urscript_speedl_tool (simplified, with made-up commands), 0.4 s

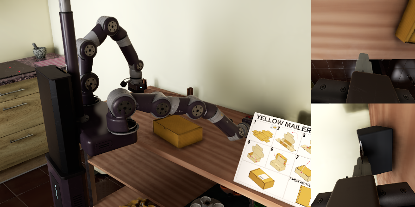R 495 766 1649, 66 12 74, -9 99 -9, 0. L -133 702 1814, -5 100 -3, 54 0 -84, 0. Base. Camera 845, -1 36 93, 100 3 0

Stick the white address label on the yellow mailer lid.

right: speedl(in_tool([-0.001, -0.050, -0.019, 0.00, 0.00, 0.00]), a=5)
right: rq_move(255)
left: speedl(in_tool([0.001, 0.000, 0.000, 0.00, 0.00, 0.00]), a=5)
left: rq_move(255)
set_base([0.000, 0.000, 0.000])
